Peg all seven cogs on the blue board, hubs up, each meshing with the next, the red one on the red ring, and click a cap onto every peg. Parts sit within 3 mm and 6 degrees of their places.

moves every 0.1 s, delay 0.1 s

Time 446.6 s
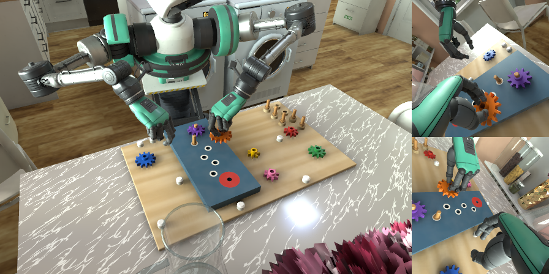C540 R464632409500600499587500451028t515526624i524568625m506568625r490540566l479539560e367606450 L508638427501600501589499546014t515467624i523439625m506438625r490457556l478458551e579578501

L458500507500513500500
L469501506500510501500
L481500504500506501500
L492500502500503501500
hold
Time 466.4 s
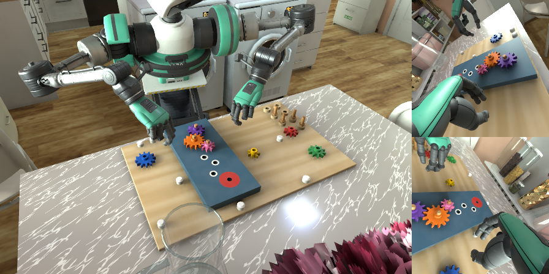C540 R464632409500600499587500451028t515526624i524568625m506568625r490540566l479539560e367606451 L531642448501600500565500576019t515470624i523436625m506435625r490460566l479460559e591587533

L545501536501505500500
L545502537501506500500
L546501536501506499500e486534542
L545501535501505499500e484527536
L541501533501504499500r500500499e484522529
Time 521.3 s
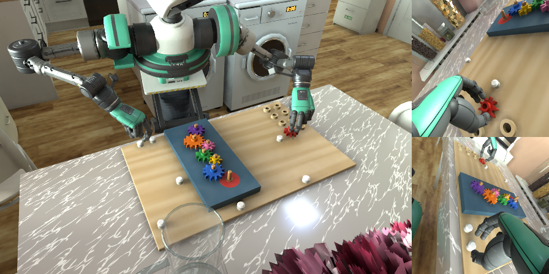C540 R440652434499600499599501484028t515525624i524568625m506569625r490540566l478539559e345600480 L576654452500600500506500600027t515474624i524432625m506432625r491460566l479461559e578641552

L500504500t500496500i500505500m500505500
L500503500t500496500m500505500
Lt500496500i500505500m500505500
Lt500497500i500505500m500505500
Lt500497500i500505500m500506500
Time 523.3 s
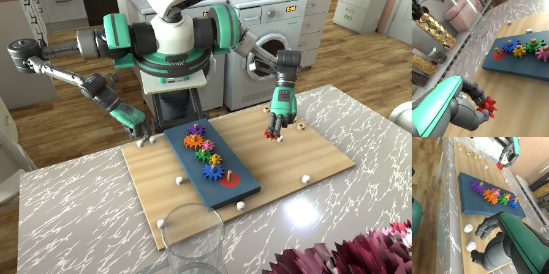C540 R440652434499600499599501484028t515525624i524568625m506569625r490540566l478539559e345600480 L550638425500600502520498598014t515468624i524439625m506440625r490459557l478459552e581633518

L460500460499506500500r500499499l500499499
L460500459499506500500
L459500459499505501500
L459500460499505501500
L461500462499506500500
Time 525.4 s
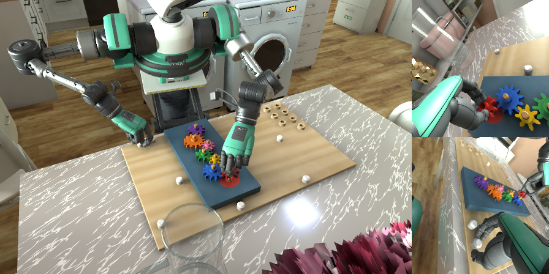C540 R440659434499600499599501484024t515527624i524565625m506567625r490540566l478539559e345601479 L516643389500600499540501592014t515468624i524439625m506440625r490458556l478458551e555631482

Rt500503500i500495500m500496500 L500506500
Rt500503500i500495500m500496500 L500505500
Rt500499500i499500500m500495500 L500504501
Rt501502499i499498499m500499499
Rt501508498i499496499m500498499r500500498l501500499
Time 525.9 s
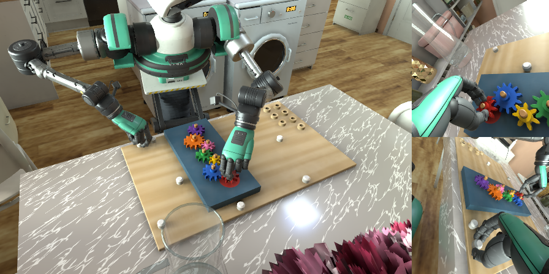C540 R440659435499600499599501484017t514529624i524560626m506561626r490540566l478539559e345601479 L516647389500600499540501592014t515468624i524439625m506440625r490458556l478458551e555633483

Rt501511498i500495499r500500497l501500497
Rm500498499r500500497 L499500500
Ri499494498m500496498r500500497l501500497
Rm500495498r500500497 L500500500
R500499500t501512497i498492498m500494498r500500497l500500498 Lt500492498i499504499m500504498r500499500
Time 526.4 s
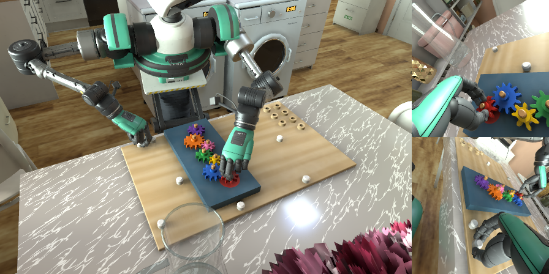C540 R440659435499600499599501484015t515531624i524560626m506562625r490540562l479539556e345601479 L516647389500600499540501592014t515468624i524439625m506440625r490458556l478458551e555633483

R500494500t502521493i498489496m500490496r500500497l500500498 L500502500t500498500i500501500m500501500r500499500
R501487500t503526490i498486495m499488495l500501498 L500504500t500501500i500499500m500499500r500501500
R506476499500501500500t503526489m499488494r500501498l500501498 L500504501t500501500i500499500m500499500r500501500
R515469497500503499500t503528489i497485494m499486494 Lt500501500i500498500m500498500
R529467495500506499500r500501498l500501499 L500499500t500502500i500497500m500497500
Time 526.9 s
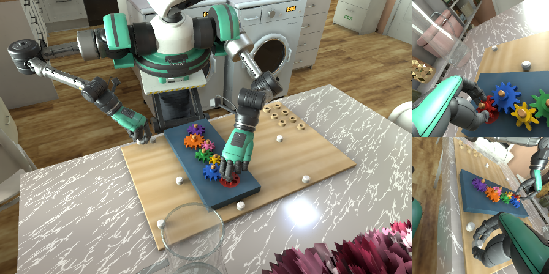C540 R441654434499600499599501484013t515532624i525558625m506561625r490540558l479540553e345601479 L516648389500600499540501592017t515470624i524438625m506439625r490458556l478458551e555634483

R541472493500508500500i496485494m500485493r500501499l500501499e522508460 L500497500t500504500i500496500m500495500
R549481491500510500500t504528488 L500493500t500503500m500495500r500500501l500500501
R552490491500511499500t504529487m499484492r499501499l500501499 L501489499i500498500m500496500r500500503l500502503
R553496491500511499500t505532486i496487494m498482491r499501499 L501484497500502500500t500501500r500501503l501502505
R553499491499511499500r500501499 L502483494500504500500i500499500r500501506l500501503
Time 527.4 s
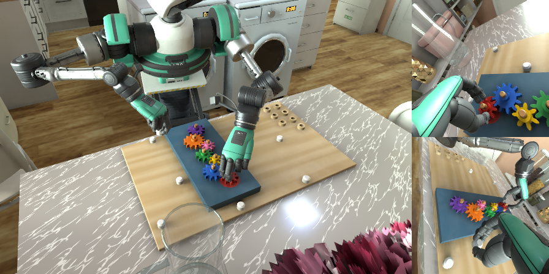C540 R462642430500600500595500469011t515533624i524556625m506561625r490541557l478542551e358605459 L516646389500600499540501592026t515473624i524433625m507432625r490458557l478458552e555633483

R554500491499512499500r500501499e549505463 L505488487500507500500r500501505l501502503
R553500491499512499500t504530486e550502468 L508496479501510500500i500499500r500500504l501501503
R551500491499511499500e550501474 L510503472501513500500r500500502l501501503
R545501492499509499500 L511509468500515500500r500500502
R533501495499507499500t503529487i498485494r500501500 L510517471500515500500l500500502
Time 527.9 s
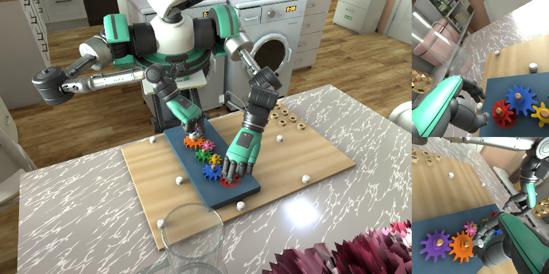C540 R490641425501600499587498450010t515534623i523557625m503561625r490543556l478542551e383608441 L519642381500600501553499585027t515474624i524432625m507432625r490460564l479461558e551625476

R520501497499505499500 L508521476500513500500r500500501
R509501498 L506518483499509500500
L504512490499505499500
L502506496
hold
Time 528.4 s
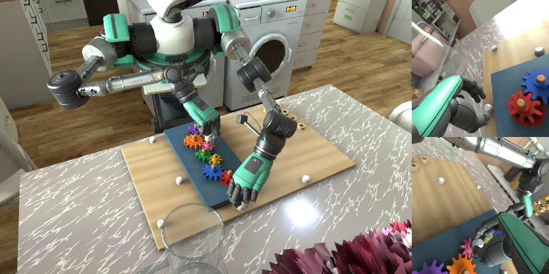C540 R500641424502600498583497444010t515534623i526557625m503561625r490543556l478542551e394608437 L522650370500600501569499572027t515474624i524432625m507432625r490460566l479461560e539612467

hold
L500501500
R499502501 L500505500
R499504502499500499500 L500510500
R499505502t502529487i495484493m502481490 L500512500
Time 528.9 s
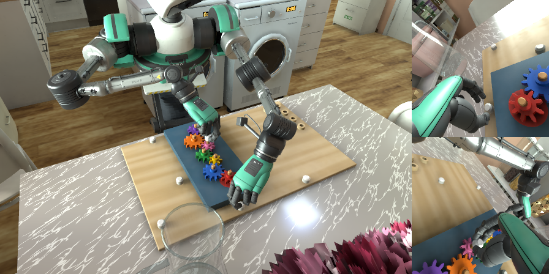C540 R500642424502600498583497444010t515534623i526557625m503561625r490543556l478542551e394608437 L522651369500600501569499572027t515474624i524432625m507432625r490460566l479461560e538612467

R499505501500500499500 L500511500
R499507500 L500509500
R500509500m496483492 L500506500t500498500i500502500m500503500
R500510501t509531487i495488495m495481491 L500504500t500496500i500505500m500505500
R500511501t513530487m495479489 L500502501m500505500
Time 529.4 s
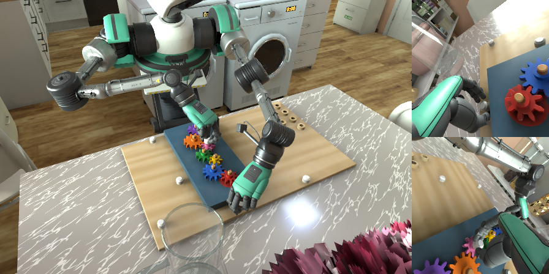C540 R500645424504600497583495444010t507534623i525553624m510563626r490543556l478542551e392610438 L523657369500600501569499572027t515474624i524432625m507432625r490460566l479461560e537613467

R499513500 Lt500496500i500505500m500505500
R499515500t515530487i497489495m498478489 L500501499t500497500i500505500m500505500
R498514499t511530487i498487494m502482492 Lt500501500i500505500m500506500
R498512498 Lt501495498i499502499m500503498
R498502498 Lt502481494i498507497m499507496r500500498l500500498
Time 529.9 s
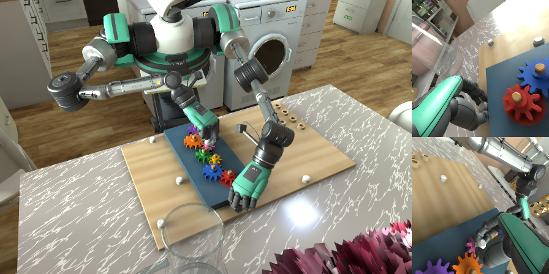C540 R500647425505600497583494444008t511534623i524554624m501560624r490543556l478542551e392612438 L522657370500600500569499572017t515471624i524439626m507439626r490460566l479461560e537613467

R499496500 Lt503468487i498512495m499512493r500500497l501500497
R500493500 Lt503468486i498515494m499514493
R500491500t508526489i495490495m499483492 Lt503469487r500500497l501499497
Rt507520493i496493497m499485494 L500500501m499515493r500500497
R500497501t508520493i496493497 Lr500500497l500500498
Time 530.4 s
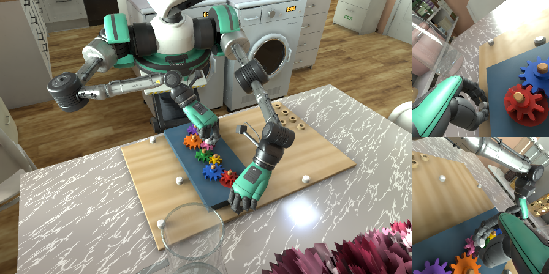C540 R500645424504600497582495444009t511535623i526554624m506563625r490543556l478542551e392611438 L523657369500600501569499572013t515468623i525440625m506440625r490460562l479461556e537614467

Ri496491497m500486494 Lr500500497l500500498
hold
Lr500499497l500499498
hold
R500501500t502511497i498493498m500492497
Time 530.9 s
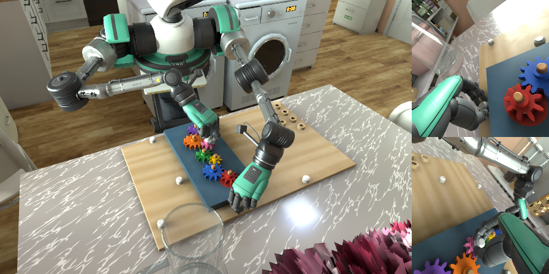C540 R500644424504600497583495444011t513534623i525557625m505562626r490543556l478542551e393611438 L523657369500600501569499572013t515467623i525440625m505440625r491459558l479460553e537614467

R500505500t500501500i500499500m500499500 Li496515494r499499499l500499499
R499506500t500499500i500501500m500501500
R499504500t501499500i500502500m500502500
Rt501499499i499502499m500502499 L500499500t502473489i498515495m500513494r500499499
R500499500t500498500i500502500m500502500 L500496500t501479492i499511496m500510495l500499499
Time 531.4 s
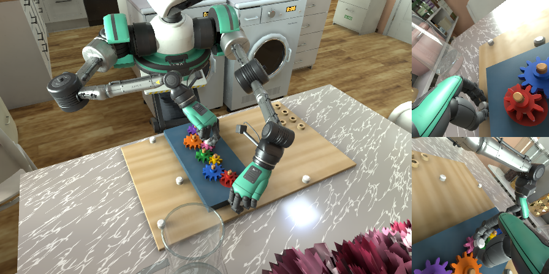C540 R499646424504600497583495444015t513532624i525559626m505564626r490543556l478542551e392611438 L522657369500600501569499572013t515468624i523439625m505440625r490458556l478459551e537614467

R500496500t501493500i500510500m501506500r500499502l500499501e500494499 L500491500i499512496r500499499
R500492500i499510500r500498506l501498505 L500483501m500510496
R499489499t501496501i499506500m501502500r500499504l500498504 L499478504500498501500
R498485495500501500500m500499500r500497504l501498504 L497475508499495501500
R494487486r500498504l501498503 L495475514500491500500t501478492m500512495
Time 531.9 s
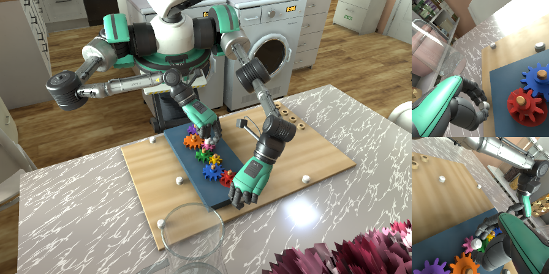C540 R499644424504600497583495444029t514525624i524569625m506570626r490542560l478540555e392609438 L522651370500600501569500573013t515467623i524439625m505440625r490457555l478458551e539613468

R489494474500503501500t501500500l501499503 L493476521500487500500t502475490i497514494m500513493
R484502463501504501500r500500502 L490480526500485500500t502472488i497516494m500515493e526521519
R481506457501505500500r500500502l500500501 L489487529500483500500t503470487m500515492
R479508454500505500500l500500501 L489492528500483501500i497516494
R479511454500505501500r500501501 L491498525500485501500
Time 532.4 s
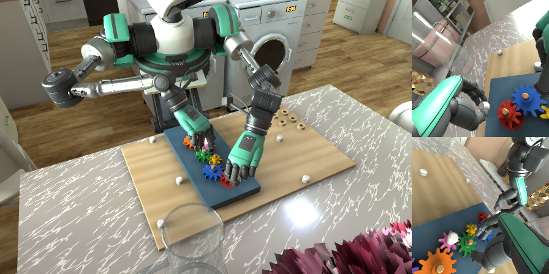C540 R493642409503600498579497439029t515525624i524569626m506569626r490539565l479538558e389608439 L519641381501600499549500587013t515467623i525440625m506440625r490457555l478458551e552624476

R479511453500505501500l500501501 L493500519500489501500
R479511453500505500500 L496501512501493500500
R479511453500505500500e501500499 L498500506501496500500
R479510453500506501500e505498498
R479508453500506501500 L499500501
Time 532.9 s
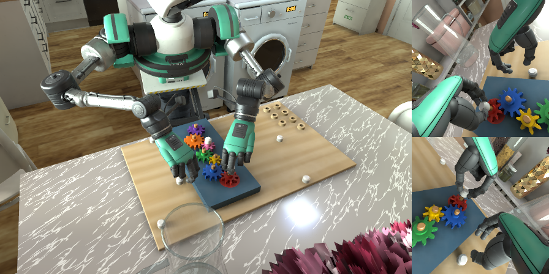C540 R482648385502600500574499433029t515525624i524569626m506569626r490540566l479539559e387610439 L516640389500600499532501595013t515468624i525440625m507440625r490457555l478458551e556630482

R479506453499505501500
R480506456499505501500
R482504460500505501500
R486503468500504500500
R491501479499502500500
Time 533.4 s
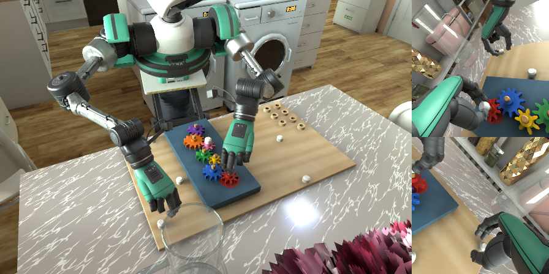C540 R471651361500600501567501426029t515525624i524569626m506569626r490540566l479539560e394610437 L516641390500600499532501595013t515468624i525440625m507440625r490457555l478458551e556630482

R495500490
hold
R500500499
R500500500
hold
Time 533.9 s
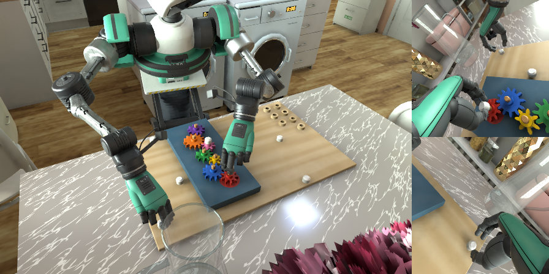C540 R469652355500600500566500425029t515525624i524569626m506569626r490540566l479539560e397610437 L516641390500600499532501595013t515468624i525440625m507440625r490457555l478458551e556630482

R500502500 L500500500
R500507500 L500502500499500500500
R500511500 L500504500
R500512500 L501505500499500499500
R500511500 L501506500t505470487i496516493m499515493
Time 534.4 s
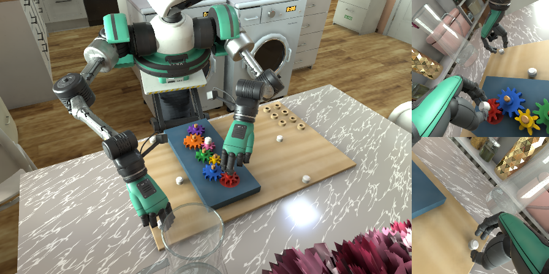C540 R469655355500600500566500425029t515525624i524569626m506569626r490540566l479539560e397611437 L516642389500600498532502595013t515468624i525440625m507440625r490457555l478458551e556631482

R500508501 L500508501
R500505501t500505500i500494500m500494500 L500510501
R500503500 L500510501
Rt500505500i500494500m500494500 L500511501
Rt500504500i500494500m500494500 L500514500
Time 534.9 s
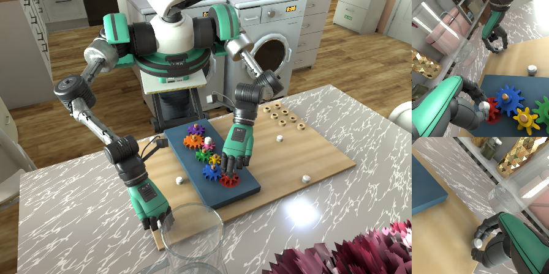C540 R469659355500600500566500425019t515529624i524563626m506564626r490540566l479539560e398613437 L516645389501600497532503595013t515468624i524440625m507440625r490457555l478458551e556633483

Rt500504500i500494500m500494500 L501515500
Rt500505499i499497499m500497499 Lt503469487i497515495
Rt502518494i498492497m500493496r500500498l500500498 L501511500
Rt503530487i497487494m500487492r500500497 L501504500
Rt504533485i497484493m499485492r500500497l501500497 L501499500
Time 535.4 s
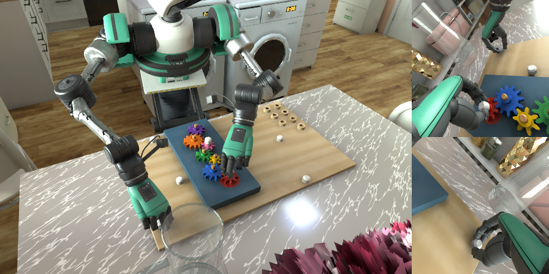C540 R469659355500600500566500425014t515531624i524560626m506560626r490540565l478539558e398613437 L516645389501600497532503595013t515468624i525440625m507440625r490457555l478458551e556633484

Rm499485492r500500497 L501496500
R500500500r500500497l501501498 L500495500
Rr500500497l501501498
Rr500500497l500500498
Ri497483493l500500498 Lt503470487i496516493m498516492
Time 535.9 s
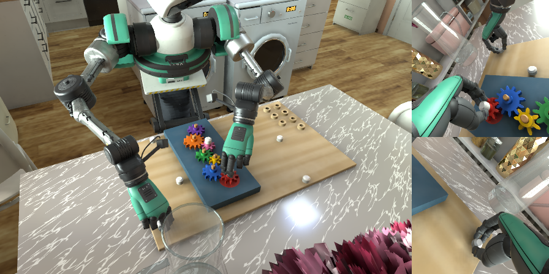C540 R469659355500600500566500425013t515533624i524560625m506560625r490540560l479540555e397613437 L516644389501600498532502595013t515467624i525439626m507439625r490457555l478458551e556632483

Rt503530486r500501497l500500498
L500500501t502483494i498509497m500509496
Rl500501498 L500503501t500498500i501501500m501501500
R500498500 L500504500t500501500i501499500m501499500
R500492500r499501499 Lt500501500i500499500m501498500
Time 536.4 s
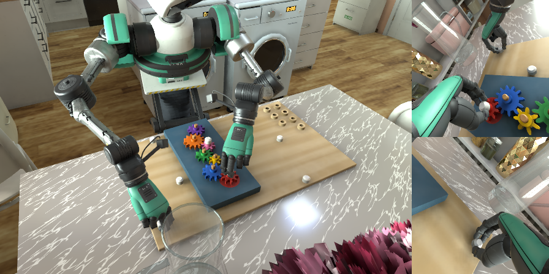C540 R469659355500600500566500425012t515533624i524560625m506560625r491541557l479541552e397613437 L516644390501600498532502595015t515469624i525439626m506439626r490457555l478458551e556632483

R502483503e497490499 Lt500501500i500498500m501498500
R504472509 L500499501t500502500i500497500m501497500
R509466520 L500496501t500506500i500493500m500493500r500501502l500501501
R516467533 L500491500t500505500i499495500m500494500r500502506l501503503
R521475544500500499500 L503487500500499500500t500503500m499497500r500501504l501502506
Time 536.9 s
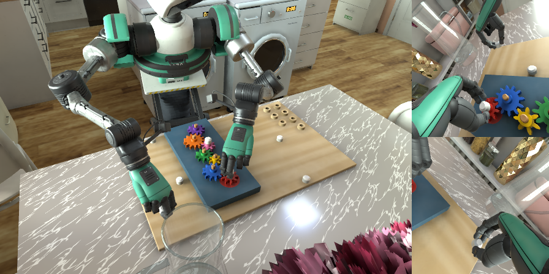C540 R472647361500600500566500425012t515533624i524560625m506560625r490542556l478541551e395608437 L516644389501600498532502595026t515474624i525432626m507433626r490458557l478458551e556632483

R523485549 L508484501i499500500r500501507l500501504
R523494551e490498503 L518486502500498500500l500500502
R525499552500500499500e494498502 L532491502500496500500r500501504l500500502
R525500552 L543498503501494500500r500500502
R525501552 L550503504501494501500
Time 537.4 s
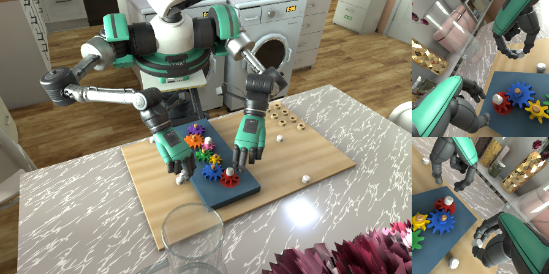C540 R484641386502600498565497424012t515533624i524560625m506560625r490542556l478541551e389606438 L525638390501600498528502596029t515475624i524431626m506431626r490460565l478460557e559629483

R524501551 L552508505501493501500t500499500l500500502
R523500549500500499500 L554512505501493500500
R519499542 L553516505501493500500
R513499529e508498497 L553519504500493500500l501501501
R508500517 L551520504500493500500
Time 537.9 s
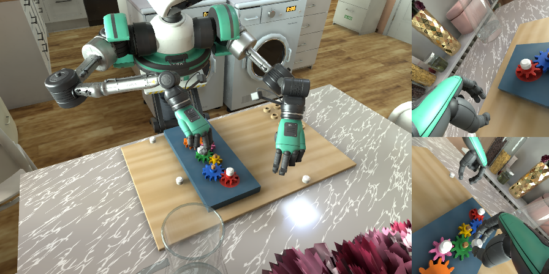C540 R495641410503600497565496424012t515533624i524560625m506560625r490542556l478541551e392608438 L553643392499600500516500599028t515474624i524431626m506431626r490460566l478460559e567630491

R503500507 L549518504501494499500
L542513504501495499500e510496510
R500499500 L529508503500496500500
L517504502
hold
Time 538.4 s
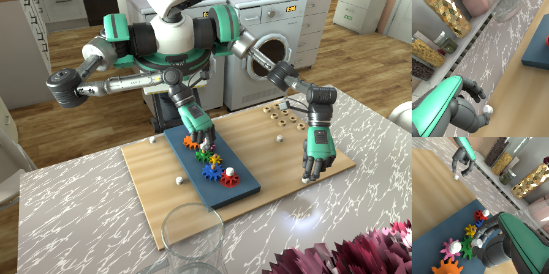C540 R496641413503600497565496424012t515533624i524560625m506560625r490542556l478541551e394607437 L574651394499600501507500600028t515474624i524431626m506431626r490460566l479461560e573630497

hold
hold
L500499500
L500500500
R500502500 L500504500
R500504500 L500509500
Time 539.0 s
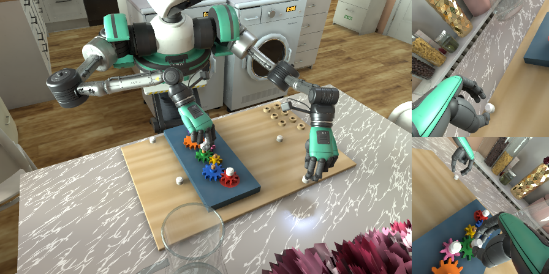C540 R496641413503600498565496424012t515533624i524560625m506560625r490542556l478541551e394607437 L575651394499600500507500600028t515474624i524431626m506431626r490460566l479461560e573630497

R500505500 L500512500
R500505500 L499512500
R500507500 L499510501
R499509500 L500507501t500499501i500503500m500503500
R499510500 L501504500t500496501i500506500m500506500
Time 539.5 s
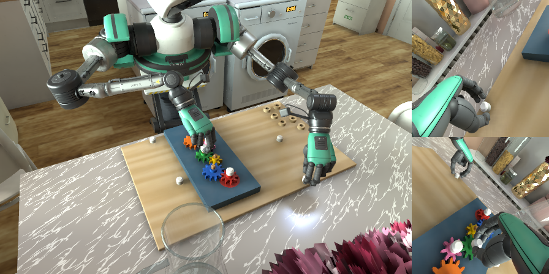C540 R497644413503600498565496424012t515533624i524560625m506560625r490542556l478541551e394608437 L575656394499600501507500600028t515474624i524431626m506431626r490460566l479461560e572632498

R500510501 L500502500t500495500i500506500m500506500
R500512501 Lt500493500i500506500m500506500
R499514501 Lt500494500i500506500m500506500
R499514500 Lt500498499i500502499m500502499
R499513500 L501502499t501487495i499506497m500506496r500500499l500500499
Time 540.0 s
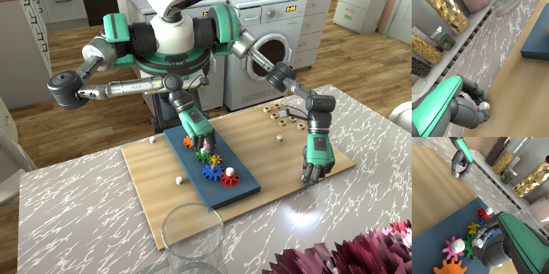C540 R497646413504600496565495424012t515533623i524560625m506560624r490542556l478541551e393610437 L574657394499600500507500600016t515470625i524439626m506438626r490460566l479461560e572632499

R499507500 Lt502474490i498511496m499511494r500500497l500500497
R499500500 Lt504465484i497516493m499516492l501500497
R499497500 Lt503467486i497516494r500500497l501499497
R500495500 Lt503468486r500500497l501499497
R500495500 Lr500500497
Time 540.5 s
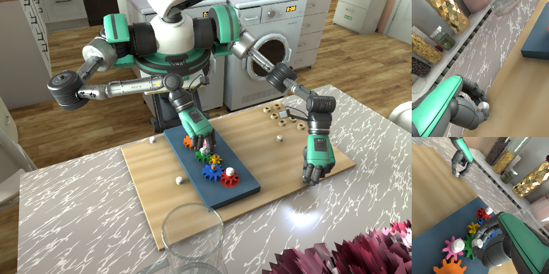C540 R496645413503600497565496424012t515533623i524560625m506560625r490542556l478541551e393609437 L575658394499600500507500600012t516467624i524440625m506439625r490460563l479461557e572632499

R500496500 Lr500500497l500500498
Lt502474489i497512495m500513494r500499497l500500498
Lt502477491i497511496m500511495l500500498
Lr500499498l500499498
hold
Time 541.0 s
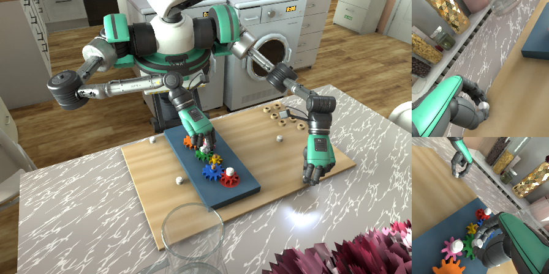C540 R496644413503600498565496424012t515533623i524560625m506560625r490542556l478541551e393609437 L575658394499600500507500600013t516468624i524440625m506439625r490459558l479460552e572632499

hold
Lr499499499l500499499
L500501500
hold
Lt502476491i498513496m500512495r500499499
Lt502473489i498514495m500514494
R500501500t502518494i498491497m500491496r500501500 Lt503468485i497517493m499516492
R500503500t500502500i500499500m500499500r500500499 Li497516493
R500504500t500499500i500501500m500501500r500499500 L499499500t503468486
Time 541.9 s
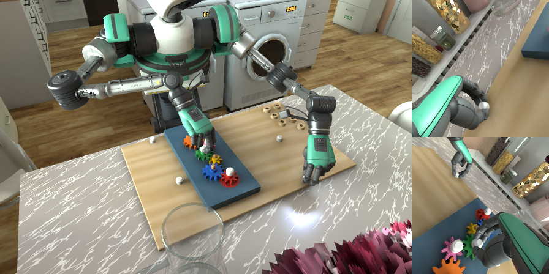C540 R496644413503600497565496424013t515532623i524560625m506560625r490542556l478541551e393609437 L575658394499600500507500600013t516467624i524440625m506439625r490457556l478458551e572632499

Rt500499500i500502500m500501500r500499500 L498494500
Rt500499499m500502499 L493486501t503471487i497515494m501514493
Rt500498500i500502500m500502500r500501500 L484476503t502478492i498511496m502511496
R499496501t500495500i500507500m500506500r500500503l500499502 L473470506500501499500
R499490501500499500500i499506500r500499503l500498505e499492499 L461468507500502500500t502476491i497512496m500512495
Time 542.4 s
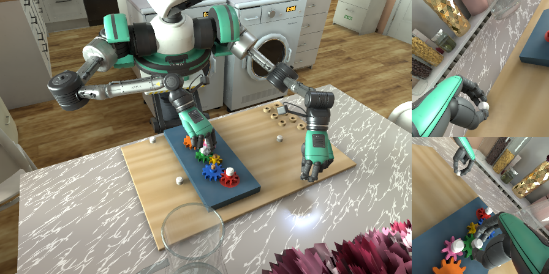C540 R496645413503600498565496424019t515529624i525563625m506563625r490541556l478541551e393609437 L571653394499600500507500600013t515467624i524440625m505439625r490457556l478458551e573631498

R497485502500498500500t500498500r500499507l500499504 L454473508500502500500t502473489i497514495m499514493
R493483504500496500500 L451481509499502500500t503470487i497516494m499516492
R488485507500492500500t500500501m501500500r500499503l501500502 L450489510t503469486i497517493m500517492
R484492510500488500500r500500502 L449496510500502501500
R479497512500485501500r500500502l500500502 L450499510m499516492
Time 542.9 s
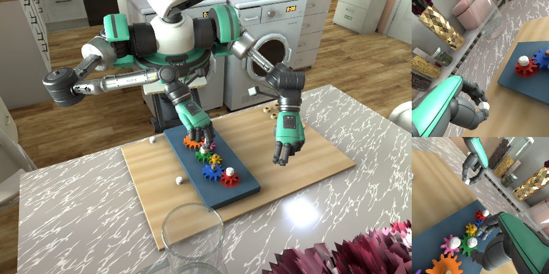C540 R494639414503600498570496429028t515525624i524568625m506568625r490540563l478539556e390606438 L549641399500600499509501600013t515467624i525441625m506439625r490457556l478458551e571632496

R475500514501482501500r500500502l500500502 L450500509500502501500
R473500515501481500500 L451500509500502500500
R472500516500480500500l500500502 L451500509500502500500e487503490
R472501517500480501500 L452499510500502500500
R472502517500480501500 L455499509500502500500
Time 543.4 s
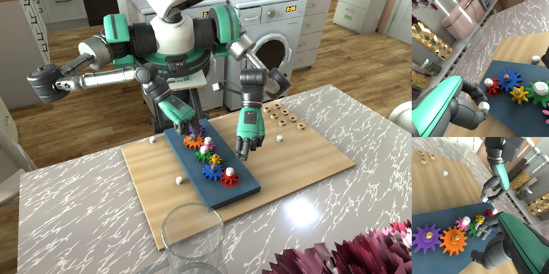C540 R481638422502600498589497454028t515525625i524568625m507568625r490540566l478539559e375606445 L523641404500600499512501599012t515467624i524441625m507439625r490457556l478458551e564636492

R471506516501480501500 L462500508500502501500
R471509516501480501500 L474500505t504471487i497514494
R472512516501480501500 L486500503t503478492i497511496m499512495
R472515516501480501500 L494500501
R473517516500480501500
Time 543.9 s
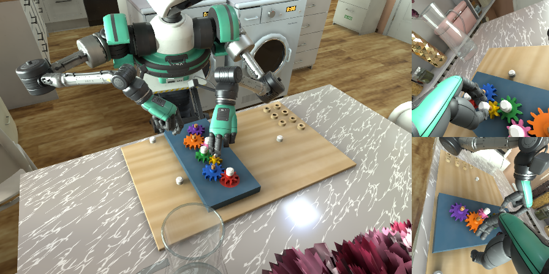C540 R466642430501600499599499489028t515525625i524568625m507568625r490540566l478539560e361607455 L506641407500600498515502599013t515467624i524440625m507439625r490457556l478458551e558637488

R473517516500481501500
R476516514501483501500
R480513512501486501500
R485509509501489501500
R490506506500493500500
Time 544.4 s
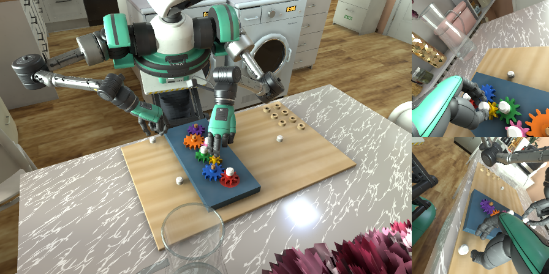C540 R453650438500600499598500521028t515525625i524568625m507568625r490540566l478539560e354607465 L505641407499600498515502599013t515468624i524440625m506439625r490457556l478458551e558637487

R495503503500496500500 L500499501499500499500
R498501501
L500500500500500500500
R500500500
hold
